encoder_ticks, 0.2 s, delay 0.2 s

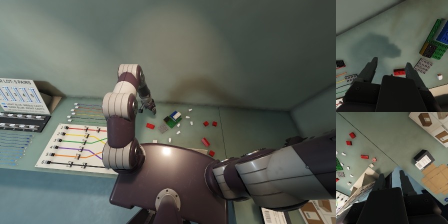R joints 61 -3 13 125 0 44 -31, 192 -426 404, 0 -1 -100, -49 -87 1, 42. L joints 10 52 31 80 8 15 -44, 461 253 97, 4 -3 -100, -44 -90 1, 78. Torso joints 847. Base. Head 12 60. Camera 7 13 926, 49 10 -87, 21 -98 0
2741,2019,2197,3475,2045,2545,1695,42,2165,2645,2401,2960,2140,2213,1547,78,847,0,0,2048,2184,2730

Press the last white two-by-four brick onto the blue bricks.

2739,2019,2198,3475,2043,2544,1697,42,2324,2674,2390,2902,2161,2245,1407,78,847,0,0,2048,2184,2730
